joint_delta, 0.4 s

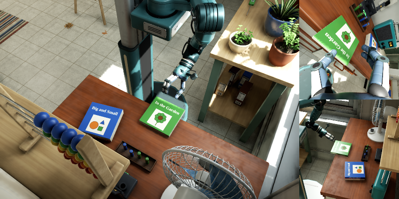R joints -19 77 73 139 29 -85 50, 261 -263 91, -4 -84 -54, -55 -43 72, 56, tips 0 -36 123, 10 34 123, -10 35 123. Torso joints 809. Camera 511 -812 927, -31 47 -83, 85 52 -3

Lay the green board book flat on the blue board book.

R463472622437562428392500t500500500i500500500
